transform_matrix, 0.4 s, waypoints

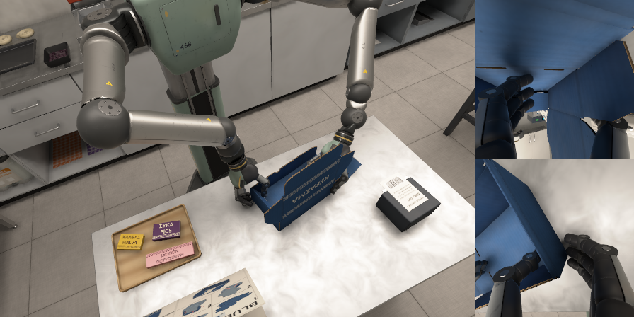R 485 -66 37, 34 12 -93, -40 -88 -26, 33, tips 0 -26 145, 23 24 146, 0 25 146, -23 28 146. L 574 141 41, 30 -73 -61, 95 28 14, 68, tips 0 44 145, 23 -42 146, 0 -42 147, -23 -42 147. Base. Camera 896 -281 867, -56 24 -80, 52 85 -11
right matrix: 0.853 -0.397 0.338 0.485 -0.458 -0.880 0.123 -0.066 0.249 -0.260 -0.933 0.037; gripper: 0.033; thumb: 0.000 -0.026 0.145; index: 0.023 0.024 0.146; middle: 0.000 0.025 0.146; ring: -0.023 0.028 0.146
left matrix: -0.068 0.950 0.304 0.574 0.625 0.278 -0.730 0.141 -0.778 0.140 -0.613 0.041; gripper: 0.068; thumb: 0.000 0.044 0.145; index: 0.023 -0.042 0.146; middle: 0.000 -0.042 0.147; ring: -0.023 -0.042 0.147
base: 0.000 0.000 0.000

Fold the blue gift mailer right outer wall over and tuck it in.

right matrix: 0.851 -0.401 0.339 0.485 -0.467 -0.874 0.138 -0.069 0.240 -0.276 -0.931 0.036; gripper: 0.013; thumb: 0.000 -0.013 0.141; index: 0.023 0.018 0.145; middle: 0.000 0.020 0.145; ring: -0.023 0.022 0.145
left matrix: -0.055 0.946 0.320 0.572 0.634 0.281 -0.720 0.142 -0.771 0.163 -0.616 0.031; gripper: 0.065; thumb: 0.000 0.040 0.145; index: 0.023 -0.041 0.148
